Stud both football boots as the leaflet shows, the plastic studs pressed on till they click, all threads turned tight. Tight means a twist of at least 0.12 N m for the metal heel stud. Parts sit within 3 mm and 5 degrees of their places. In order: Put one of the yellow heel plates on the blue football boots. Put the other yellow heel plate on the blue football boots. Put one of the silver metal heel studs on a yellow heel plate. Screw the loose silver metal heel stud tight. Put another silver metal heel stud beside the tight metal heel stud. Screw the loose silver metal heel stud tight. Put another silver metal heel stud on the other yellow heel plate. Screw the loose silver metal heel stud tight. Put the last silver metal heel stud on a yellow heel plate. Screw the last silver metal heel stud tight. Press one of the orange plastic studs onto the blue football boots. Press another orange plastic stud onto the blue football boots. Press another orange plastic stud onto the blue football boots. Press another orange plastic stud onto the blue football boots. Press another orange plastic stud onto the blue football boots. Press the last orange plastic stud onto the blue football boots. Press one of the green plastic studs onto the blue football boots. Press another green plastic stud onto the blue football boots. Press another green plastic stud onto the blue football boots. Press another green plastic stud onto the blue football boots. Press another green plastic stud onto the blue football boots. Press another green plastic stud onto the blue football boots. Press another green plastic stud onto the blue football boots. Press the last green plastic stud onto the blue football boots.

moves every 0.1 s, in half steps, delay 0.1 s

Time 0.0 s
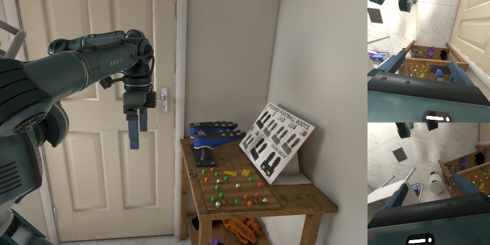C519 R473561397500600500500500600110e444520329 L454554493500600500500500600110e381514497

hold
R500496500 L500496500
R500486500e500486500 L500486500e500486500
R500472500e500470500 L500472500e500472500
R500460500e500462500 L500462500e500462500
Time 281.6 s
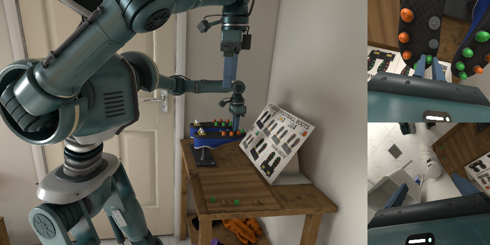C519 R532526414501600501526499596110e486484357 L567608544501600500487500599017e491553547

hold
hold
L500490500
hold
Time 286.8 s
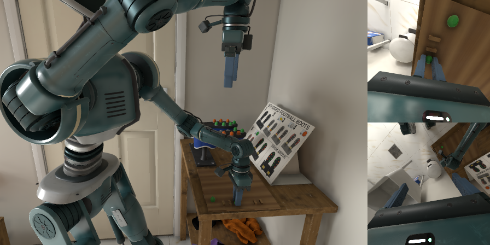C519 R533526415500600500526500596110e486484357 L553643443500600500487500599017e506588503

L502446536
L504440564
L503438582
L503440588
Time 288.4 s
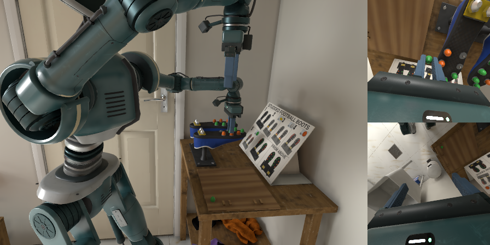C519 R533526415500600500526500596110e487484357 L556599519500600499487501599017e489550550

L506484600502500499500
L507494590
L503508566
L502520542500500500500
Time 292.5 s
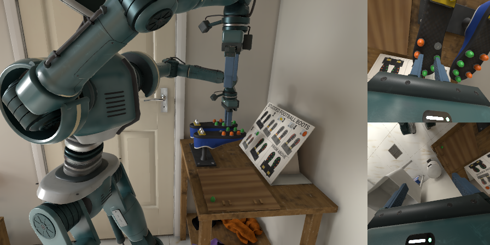C519 R533526415500600500526500596110e487484357 L554597533500600501487500599028e482532554

L470510397
L472518398
L472524398
L472530398
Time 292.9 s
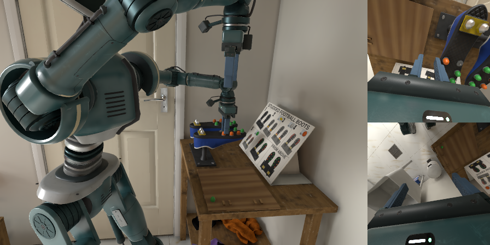C519 R533526415500600500526500596110e487484357 L548600510500600500486500599028e485543553

L473534400
L473538402
L472540404
L474542405
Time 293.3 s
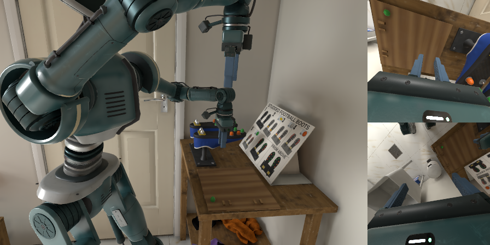C519 R533526415500600500526500596110e486484357 L542608488500600500487500599028e491561545

L474546405
L474550405
L475552407
L476552412
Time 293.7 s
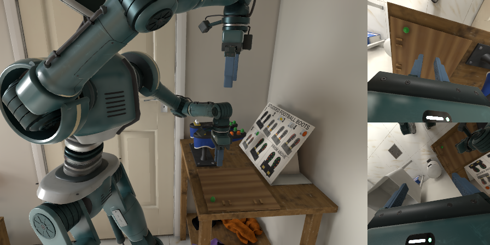C519 R533526415500600500526500596110e486484357 L537618467500600500487500599028e497576531

L476556418
L479556425
L486548444
L491538466
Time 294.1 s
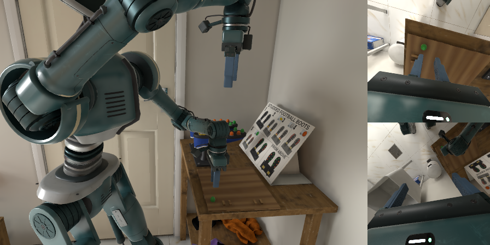C519 R533526415500600500526500596110e486484357 L532630449500600501487499599028e499586517

L494522484
hold
hold
hold
L499516502
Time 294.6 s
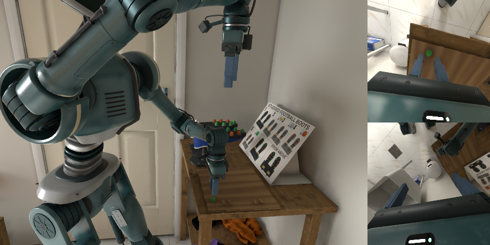C519 R533526415500600500526500596110e487484357 L531634446500600500487500599028e499589513

L498532501
L498538501
L500534500
L500524500
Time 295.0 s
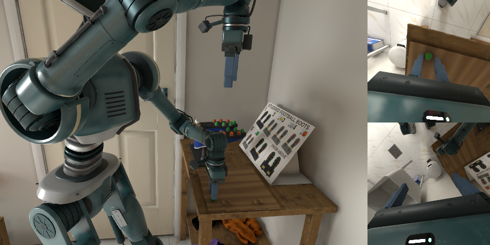C519 R533526415500600500526500596110e487484357 L531639446500600500487500599028e497590514

L500514500
hold
L500502500
L500500500500500500472
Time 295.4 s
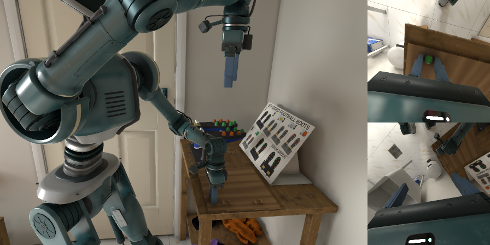C519 R533526415500600500526500596110e487484357 L531643446500600500487500599028e496591513

hold
hold
hold
hold
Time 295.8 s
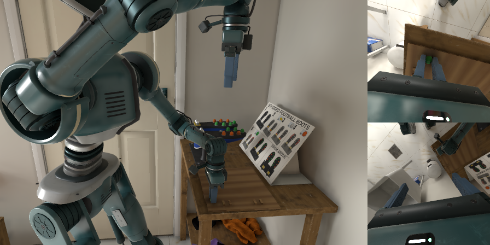C519 R533526415500600500526500596110e487484357 L531643446500600500487500599017e496591513

hold
L501482504
L503460511
L506446535
L510442557e505462554
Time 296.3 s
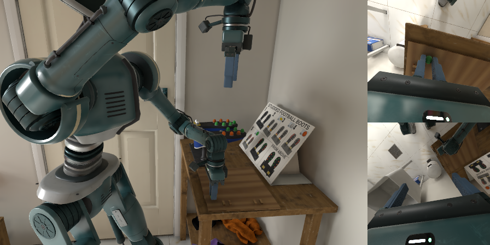C519 R533526415500600500526500596110e487484357 L531639447501600500487500599017e497590514

L513440575
L515440582
L514442586
L516444588
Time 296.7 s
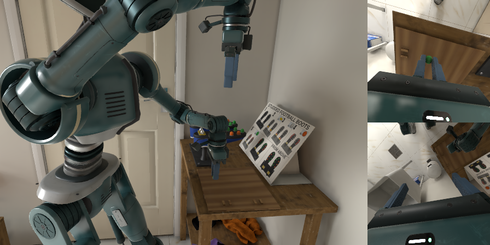C519 R533526415500600500526500596110e487484357 L534625463500600500487500599017e496580528

L517448589
L517452589
L517452591
L516454592
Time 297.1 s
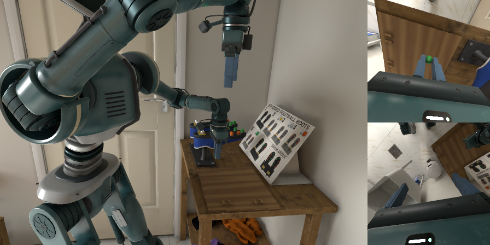C519 R533526415500600500526500596110e487484357 L537614483500600500487500599017e491566542

L518458593
L520460596
L518462595
L518464595
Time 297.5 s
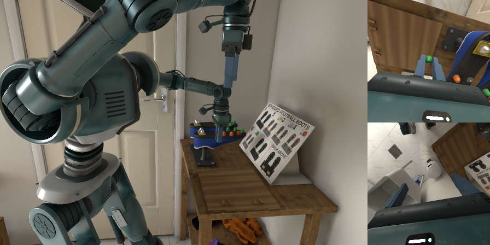C519 R533526415500600500526500596110e487484357 L541604504500600500487500599017e484544553

L521468596
L520474600
L519484597
L518494587
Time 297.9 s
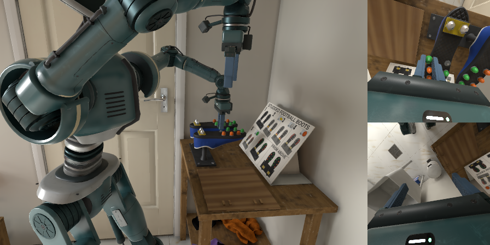C519 R533526415500600500526499596110e487484357 L545597525500600500487500599017e480517553

L513508562
L507518540
L503516520
hold
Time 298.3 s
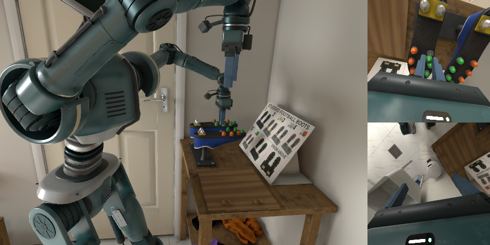C519 R533526415500600500526500596110e487484357 L548598540500600500487500599017e479516554

hold
hold
hold
L500510500
L499522498
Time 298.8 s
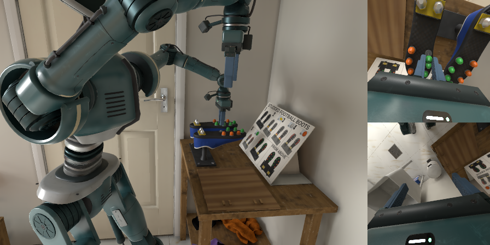C519 R533526415500600500526500596110e487484357 L548599540500600500487500599017e479516554

L499528498
L500526500
L502520501
L500516500
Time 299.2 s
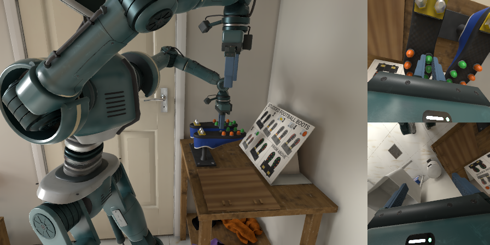C519 R533526415500600500526500596110e487484357 L548604540500600500487500599017e480519554

L500516500
L500520500
L500526500
L498536499
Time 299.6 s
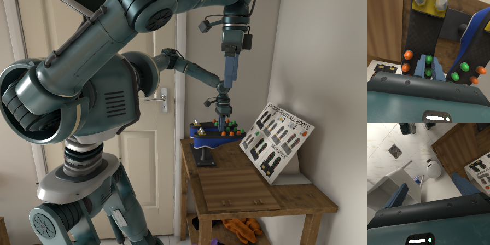C519 R533526415500600500526499596110e487484357 L548607540500600500487500599017e480522554

L498538499
hold
hold
hold
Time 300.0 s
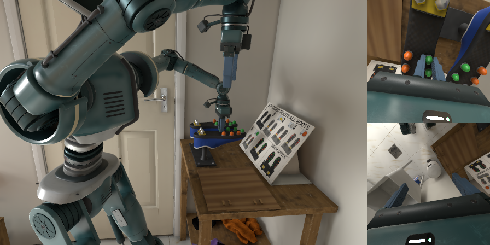C519 R532526414501600501526499596110e487484357 L548608540501600501487499599017e481523554

L498512499
L498496499
L498492499
hold
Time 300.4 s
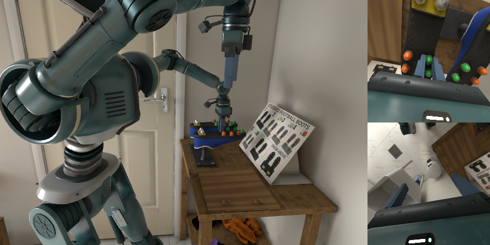C519 R533526415500600500526500596110e487484357 L548608540500600500487500599017e481522554

L498492499
hold
L498492499500500500511
hold
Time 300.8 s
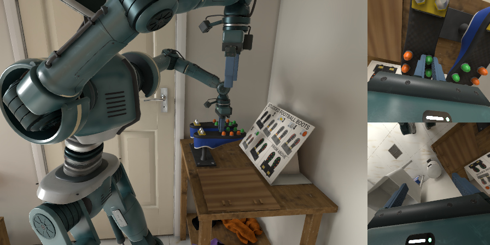C519 R533526415500600500526500596110e486484357 L548608540500600500487500599017e481522554

hold
hold
L500498500
L500482500
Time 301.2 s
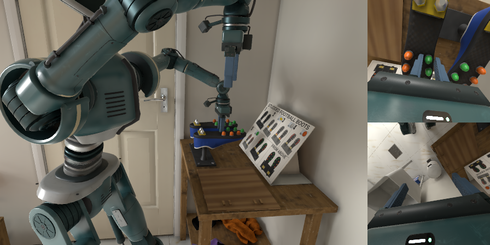C519 R533526415500600500526500596110e486484357 L548607540500600500487500599028e480521554

L499460498
L498438491
L496422480500500500540
L492422458500500500540
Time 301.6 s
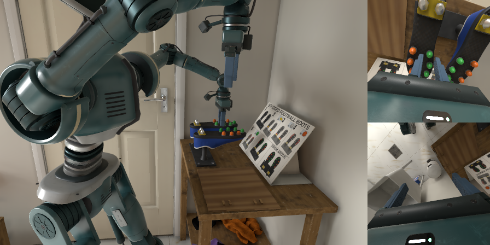C519 R533526415500600500526500596110e486484357 L548596539500600500487500599028e479516554

L487430438499500502539
L485446425
L486462421
L486478433e509496497
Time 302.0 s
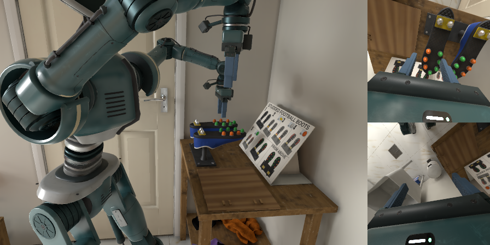C519 R533526415500600500526500596110e486484357 L545582525500600500487500599062e477510552

L490486451
L495494474
L498500491
hold
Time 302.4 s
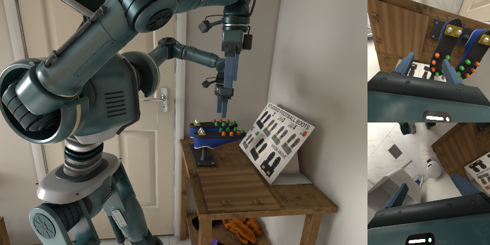C519 R533526415500600500526500596110e486484357 L543580516500600500487500599070e479509552

hold
hold
hold
hold
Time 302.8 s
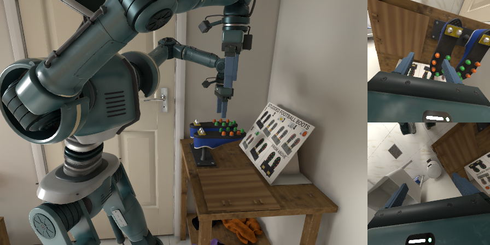C519 R533526415500600500526500596110e487484357 L543580516500600500487500599070e479509552

hold
hold
hold
hold
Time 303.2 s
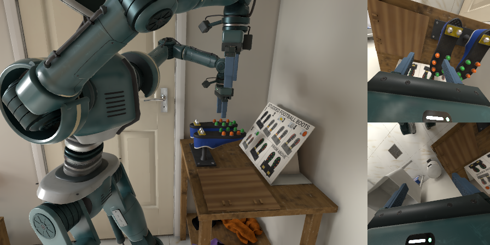C519 R533526415500600500526500596110e487484357 L543580516500600500487500599070e479510552

done
